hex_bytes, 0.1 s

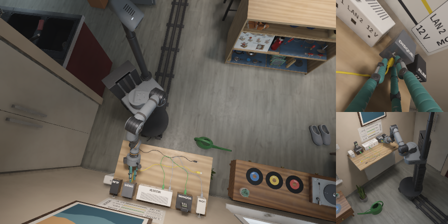R -348 1322 -154, -17 51 -84, -11 -86 -50, 26. Base. Camera 1368, -5 96 26, 100 6 0

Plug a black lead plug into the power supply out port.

7FD80D7E3800800800CC1800800800
